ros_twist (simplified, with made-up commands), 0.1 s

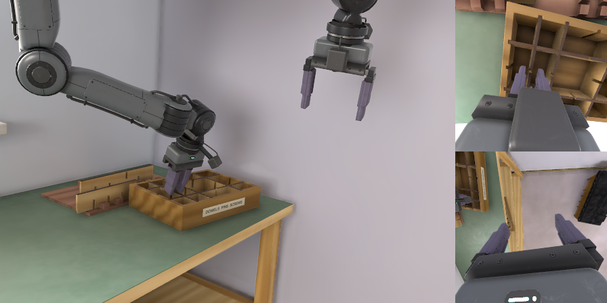R 520 -38 336, 12 19 -97, 56 -82 -9, 94. L 392 363 65, -9 32 -94, 96 28 0, 24. Base. Camera -81 -644 420, 52 83 -22, 86 -51 8

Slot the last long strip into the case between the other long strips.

right_twist: {linear: {x: 0.000, y: 0.000, z: 0.000}, angular: {x: 0.00, y: 0.00, z: 0.00}}
right_gripper: {position: 0.094}
left_twist: {linear: {x: -0.002, y: 0.010, z: 0.102}, angular: {x: -0.02, y: 0.03, z: -0.27}}
left_gripper: {position: 0.024}
cmd_vel: {linear: {x: 0.000, y: 0.000}, angular: {z: 0.00}}
